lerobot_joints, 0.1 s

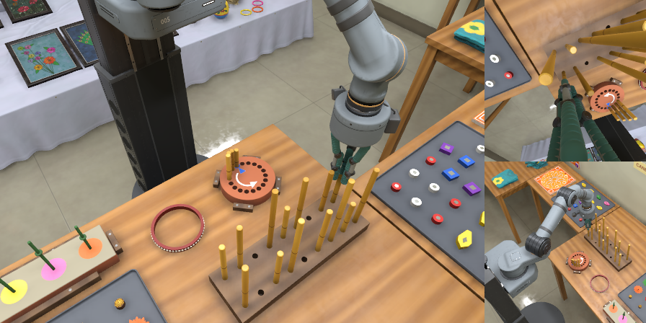R joints 19 -34 64 73 -13 49 -12, 653 68 132, 1 0 -100, 26 -97 0, 11. Torso joints 863. Base. Camera 879 -428 752, -49 44 -75, 67 74 -1
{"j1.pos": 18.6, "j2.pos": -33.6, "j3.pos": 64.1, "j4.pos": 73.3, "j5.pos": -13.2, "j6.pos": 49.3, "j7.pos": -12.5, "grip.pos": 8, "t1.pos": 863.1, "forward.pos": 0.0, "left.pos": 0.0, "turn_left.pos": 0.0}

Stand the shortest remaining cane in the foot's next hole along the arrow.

{"j1.pos": 18.8, "j2.pos": -33.8, "j3.pos": 63.3, "j4.pos": 73.8, "j5.pos": -13.2, "j6.pos": 49.5, "j7.pos": -12.6, "grip.pos": 5, "t1.pos": 863.2, "forward.pos": 0.0, "left.pos": 0.0, "turn_left.pos": 0.0}
